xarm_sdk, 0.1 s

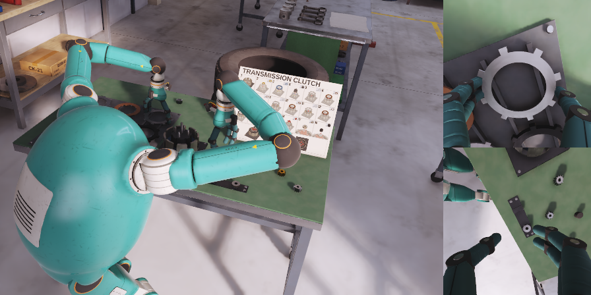R 380 -153 170, 1 0 -100, 99 13 1, 52, tips 0 -35 145, 12 34 146, -12 35 147. L 471 342 15, 0 0 -100, 14 -99 0, 116, tips 0 70 145, 12 -63 146, -12 -62 146. Base. Camera -438 -933 945, 59 57 -57, 73 -68 8
right.set_servo_cartesian([379.9, -152.6, 170.3, 179.5, 0.1, 97.7])
right.set_gripper_position(351)
right.move_thumb(0.0, -35.0, 145.3)
right.move_index(11.5, 34.0, 146.4)
right.move_middle(-11.5, 34.5, 146.9)
left.set_servo_cartesian([471.3, 342.4, 14.9, -179.9, 0.0, 8.1])
left.set_gripper_position(779)
left.move_thumb(0.0, 70.5, 145.5)
left.move_index(11.5, -62.7, 146.0)
left.move_middle(-11.5, -61.8, 145.9)
base.move(0.0, 0.0, 0.0)

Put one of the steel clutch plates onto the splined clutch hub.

right.set_servo_cartesian([380.0, -152.5, 170.5, 179.5, 0.1, 97.7])
right.move_thumb(0.0, -34.7, 145.2)
right.move_index(11.5, 34.9, 146.5)
right.move_middle(-11.5, 34.6, 147.3)
left.set_servo_cartesian([471.3, 341.5, 13.3, -180.4, 0.1, 8.0])
left.set_gripper_position(664)
left.move_thumb(0.0, 58.9, 147.4)
left.move_index(11.5, -53.0, 147.7)
left.move_middle(-11.5, -53.4, 147.5)
base.move(0.1, 0.2, 0.0)
